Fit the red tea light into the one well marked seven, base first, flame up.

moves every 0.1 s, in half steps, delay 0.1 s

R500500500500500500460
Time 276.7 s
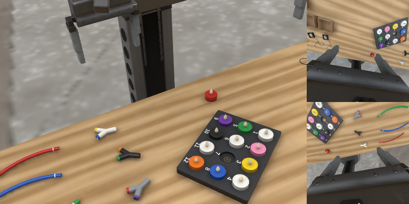C541 R471593398500600500409500458110e427523442 L588593428500600500410500457110e573535490

R512506510499496498460
R530518523495492496460e489500501
R552532538494486494500
R566544549491482491466
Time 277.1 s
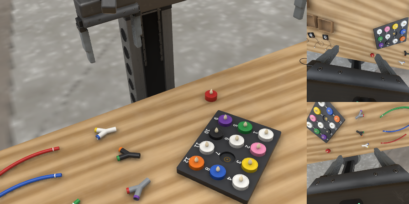C541 R474595400501600498411501454087e426524442 L588593428500600500410500457110e573535490

R577552556490478489500
R580554557489478488500
R580556557492476489500e513520482
R581558559492476489500e525520482
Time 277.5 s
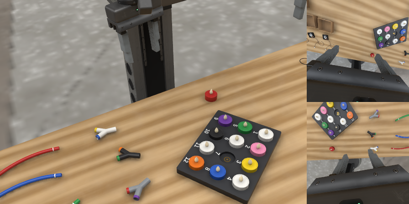C541 R491607412509599492420503441060e426529438 L588593428500600500410500457110e573535490

R580560557490476489500e533522481 L501500502
R580562557489478488500e540526477
R576564555489478488500e546528476
R574566554491476487500e554530478
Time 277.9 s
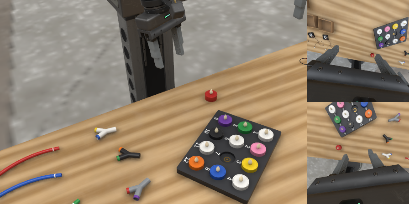C541 R504617422517598487428503430060e432532435 L588593428500600500410500457110e573535490

R574570554490476489500
R572572550490478489500
R569576549489476488500
R565580547491476487500
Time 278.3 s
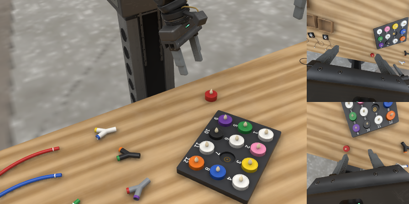C541 R520632433527595484442503419060e447540430 L588593428500600500410500457110e573535490

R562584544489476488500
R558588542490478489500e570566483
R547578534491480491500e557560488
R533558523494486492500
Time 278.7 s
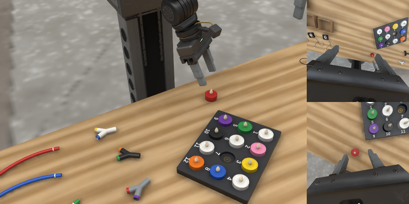C541 R531648441536592483455501411060e460553427 L588593428500600500410500457110e573535490

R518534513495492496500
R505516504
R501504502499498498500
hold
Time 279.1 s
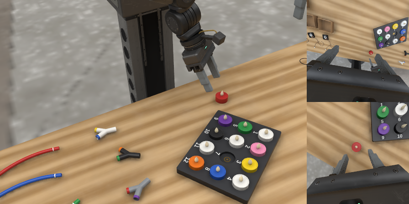C541 R533653442538591482458500409060e463557426 L588593428500600500410500457110e573535490

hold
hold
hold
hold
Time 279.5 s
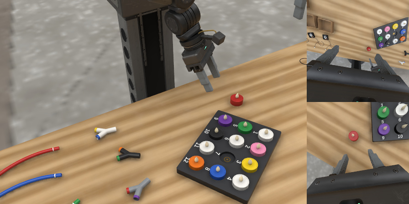C541 R533653443539591482458500409060e463557426 L588593428500600500410500457110e573535490

R517500493
R536500488
R558504481
R568508478
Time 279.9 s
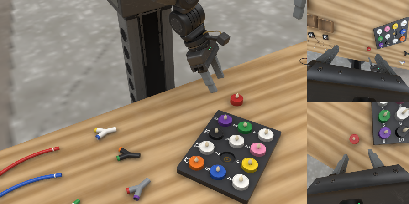C541 R539653440539591482458500409060e466558427 L588593428500600500410500457110e573535490

R569522477
R561532479e549528511
R538538487
R515532494
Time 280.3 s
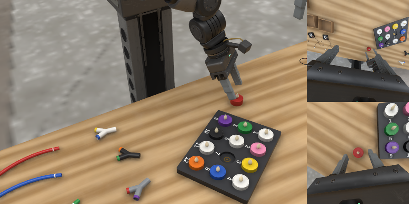C541 R551659437538591483458500409060e475563428 L588593428500600500410500457110e573535490

R502526499
R498518501
R500510500
hold
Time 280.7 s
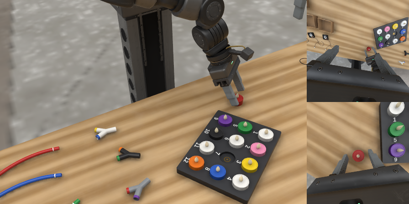C541 R551663436539591482458500409060e476567428 L588593428500600500410500457110e573535490

hold
R498500501500500500460
R498500501500500500460
R498500501500500500460
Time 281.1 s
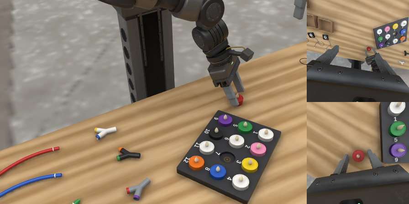C541 R551663436539591482458500409042e476567428 L588593428500600500410500457110e573535490

R501498502500500500460
R501498502500500500490
R501498502500500500490
R500500500500500500490
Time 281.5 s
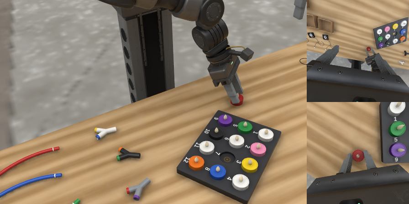C541 R551663436539591482458500409035e476567428 L588593428500600500410500457110e573535490

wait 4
R500478500500502500500
R498452496
R494428480500504500500
R488420461498506501500e471440504
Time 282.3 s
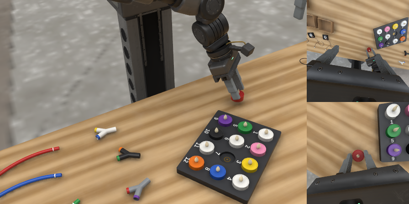C541 R550655435538591482457500410035e474562428 L588593428500600500410500457110e573535490

R481438433500506500500e461456498
R474466412500506500500
R468490397500506500500
R469498394500506500500
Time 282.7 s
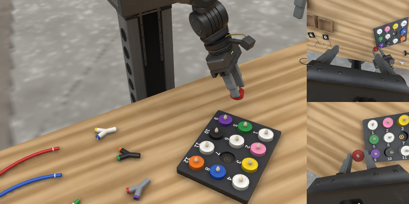C541 R546647420537591480453500412035e465557427 L588593428500600500410500457110e573535490

R469500394500506500500
R470500396500506500500e472510490
R470500396498508501500e478508493
R471502398e486512494
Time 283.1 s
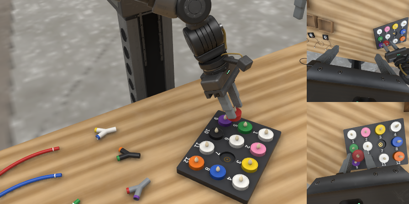C541 R541647402537591479450500413035e460559425 L588593428500600500410500457110e573535490

R471512398500508500500e492522493
R473522406
R482534435499506498500
R489540467497504499500
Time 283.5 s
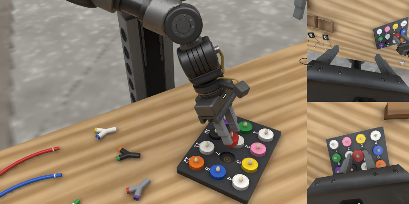C541 R535650383536591478447501415035e458562423 L588593428500600500410500457110e573535490

R497528490
hold
hold
hold
hold
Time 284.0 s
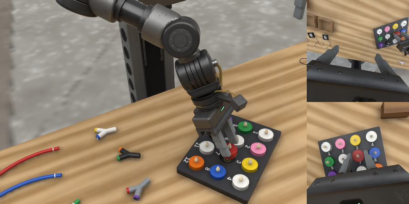C541 R535654381536590477445500416035e458567423 L588593428500600500410500457110e573535490

R501502502
R499506503
R499510503
R497510504
R497512504
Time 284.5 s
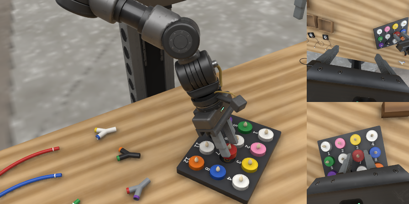C541 R535656381536590477446500416035e458568422 L588593428500600500410500457110e573535490

R499512503
R500512500
R500510500
R500512500
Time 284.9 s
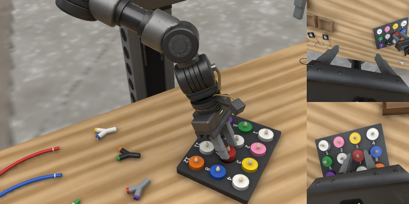C541 R534658381536590477445500416035e458570422 L588593428500600500410500457110e573535490

R500512500
R500514500
R501512502
hold
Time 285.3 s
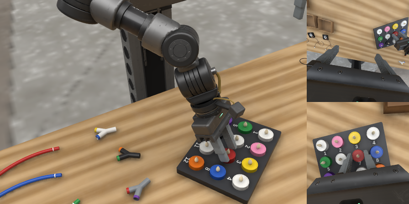C541 R534661381536590477445500416035e458572422 L588593428500600500410500457110e573535490

hold
R500502500501500502510
R500502500501500502508
hold
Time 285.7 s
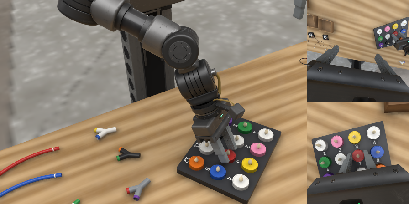C541 R534661381535591477445500416040e459572422 L588593428500600500410500457110e573535490

hold
hold
R498486501
R495468503
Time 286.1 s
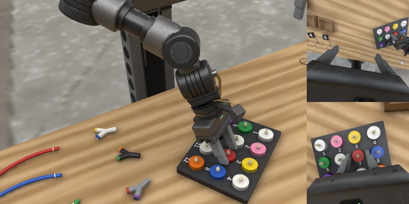C541 R534661381535591477445500416043e459571422 L588593428500600500410500457110e573535490

R489440508e478450505
R477418517500500500528
R465404523
R455404531500500500539
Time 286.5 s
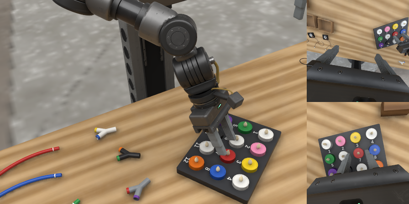C541 R532652383535591477445500416043e455564423 L588593428500600500410500457110e573535490

R456420528
R463442524
R476468515e475472509
hold
